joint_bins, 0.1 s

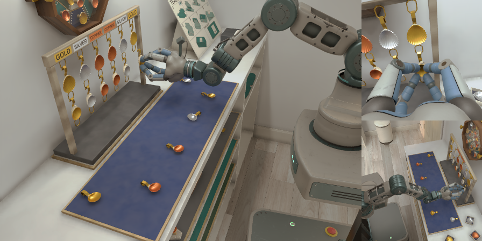R joints 107 -102 60 88 4 -58 146, 697 -231 148, 99 -12 0, -7 -59 -80, 17, tips 0 -19 155, 19 0 155, 0 17 155, -19 0 156. Torso joints 512. Base. Camera 287 772 631, 22 -79 -57, -97 -26 -2

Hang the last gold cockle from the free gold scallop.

126 128 130 124 133 129 133 25 128 128 128 128 128 128 128 128 128 128 128 128 128 128 128 128
